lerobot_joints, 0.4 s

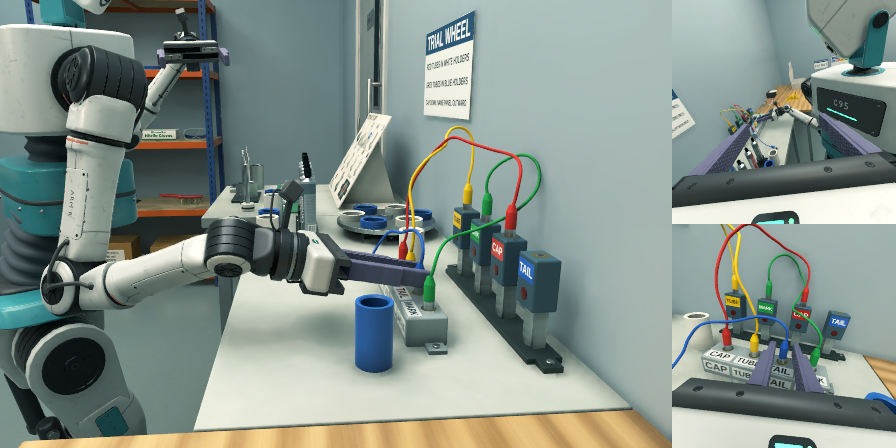R joints -15 -3 72 120 -116 50 -46, 306 -631 69, 85 -48 -22, -49 -87 0, 30. L joints 62 30 -23 100 -47 90 -40, 349 46 396, -41 -88 -22, -90 43 -5, 128. Torso joints 389. Camera -242 -1059 306, 66 71 -23, 73 -68 0
{"right_j1.pos": -15.5, "right_j2.pos": -2.6, "right_j3.pos": 71.9, "right_j4.pos": 120.0, "right_j5.pos": -115.8, "right_j6.pos": 49.8, "right_j7.pos": -46.0, "right_grip.pos": 24, "left_j1.pos": 62.4, "left_j2.pos": 30.3, "left_j3.pos": -23.1, "left_j4.pos": 99.6, "left_j5.pos": -46.9, "left_j6.pos": 89.6, "left_j7.pos": -39.7, "left_grip.pos": 100, "t1.pos": 389.1}

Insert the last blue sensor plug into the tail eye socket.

{"right_j1.pos": -17.9, "right_j2.pos": -4.4, "right_j3.pos": 73.7, "right_j4.pos": 123.4, "right_j5.pos": -113.8, "right_j6.pos": 50.9, "right_j7.pos": -45.2, "right_grip.pos": 24, "left_j1.pos": 62.3, "left_j2.pos": 30.4, "left_j3.pos": -23.0, "left_j4.pos": 99.7, "left_j5.pos": -46.9, "left_j6.pos": 89.6, "left_j7.pos": -39.7, "left_grip.pos": 100, "t1.pos": 389.1}
